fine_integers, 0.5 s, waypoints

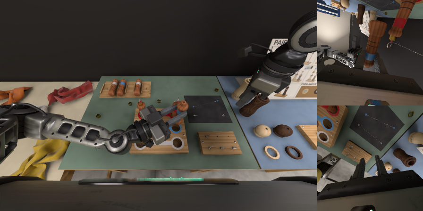R 340 -291 197, 0 0 -100, 77 -64 0, 30. L 302 -70 184, 51 -86 0, 86 51 -1, 27. Base. Head 0 55. Camera 112 0 486, 57 0 -82, 0 -100 0
33969,-29065,19688,28446,13254,7,3000,30203,-7049,18418,8065,14159,-8155,2674,0,0,0,5,9587

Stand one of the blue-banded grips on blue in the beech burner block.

33974,-29076,19652,28444,13253,1,3000,30082,-7047,13126,8120,14109,-8150,25,-42,0,0,-69,9527
